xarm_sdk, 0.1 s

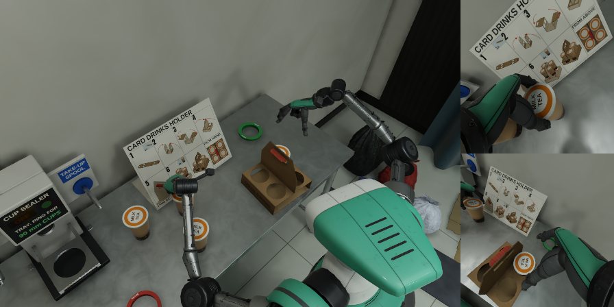R 538 -298 297, -6 32 -95, 99 16 0, 96, tips 15 -13 123, 24 104 125, 6 106 126, -10 40 66, -22 39 60. L 672 141 130, -1 -6 -100, -99 14 0, 81, tips 15 -1 125, 24 -99 125, 6 -95 126, -10 -42 56, -22 -42 51. Base. Camera 11 515 1233, 47 -44 -76, -68 -74 1
right.set_servo_cartesian([537.8, -298.5, 296.7, -179.8, -18.8, 99.3])
right.set_gripper_position(850)
right.move_thumb(15.3, -12.7, 122.6)
right.move_index(23.5, 104.3, 124.8)
right.move_middle(6.0, 106.3, 125.5)
right.move_ring(-10.0, 40.2, 65.9)
right.move_little(-21.5, 39.1, 59.8)
left.set_servo_cartesian([671.9, 141.3, 130.4, -180.0, -3.3, -98.0])
left.set_gripper_position(721)
left.move_thumb(15.1, -0.5, 124.7)
left.move_index(23.8, -99.1, 125.1)
left.move_middle(6.3, -94.9, 125.7)
left.move_ring(-9.7, -42.3, 56.0)
left.move_little(-22.0, -42.0, 50.9)
base.move(0.0, 0.0, 0.0)

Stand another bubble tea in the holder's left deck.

right.set_servo_cartesian([537.4, -298.5, 296.5, -179.8, -18.8, 99.3])
right.move_thumb(15.3, -12.6, 122.6)
right.move_index(23.6, 105.9, 123.9)
right.move_middle(6.0, 106.7, 124.8)
right.move_ring(-10.1, 40.3, 65.8)
right.move_little(-21.0, 39.0, 59.0)
left.set_servo_cartesian([672.2, 141.3, 133.0, -179.9, -3.4, -97.9])
left.set_gripper_position(592)
left.move_thumb(16.8, -25.8, 124.8)
left.move_index(22.7, -83.1, 127.2)
left.move_middle(6.1, -84.9, 125.4)
left.move_ring(-9.8, -42.4, 55.9)
left.move_little(-21.7, -42.1, 50.8)
base.move(0.0, -0.2, 0.0)
